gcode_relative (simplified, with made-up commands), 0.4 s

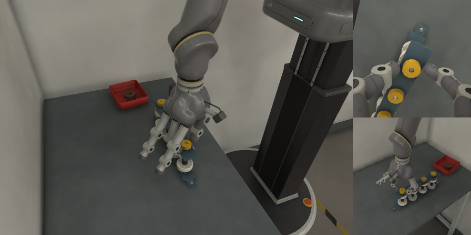R 507 171 122, 0 0 -100, 92 39 0, 37, tips 0 -32 176, 30 121 161, 0 29 178, -30 122 159. Base. Camera 725 641 629, -29 -72 -63, -94 35 2

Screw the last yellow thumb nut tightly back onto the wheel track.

G91 G1 X-0.9 Y0.2 Z0.3 A-0.1 B-0.1 C47.7 S37.0
M100 (index) 0.0 -1.2 1.0
